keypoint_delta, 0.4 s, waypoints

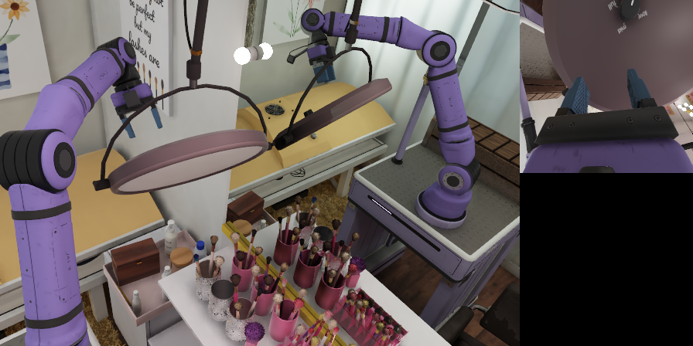R -215 627 926, 43 77 -47, 90 -31 31, 62. Camera 2050, 8 62 78, 99 -12 0

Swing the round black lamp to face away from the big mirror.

R460435443532484487487532564
